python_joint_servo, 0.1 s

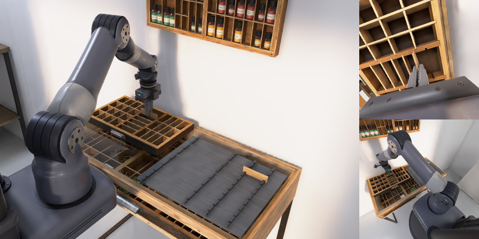R joints -19 66 55 0 59 -71, 622 190 47, 0 0 -100, 100 -1 0, 3. Torso joints 506. Base. Camera -343 -670 780, 70 50 -51, 60 -80 3
arm.servo_j([-0.326, 1.150, 0.965, -0.004, 1.025, -1.237])
arm.gripper.move(0.003)
torso.move(0.506)
base.move(0.000, 0.000, 0.000)

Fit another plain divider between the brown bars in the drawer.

arm.servo_j([-0.326, 1.166, 0.963, -0.003, 1.011, -1.236])
arm.gripper.move(0.000)
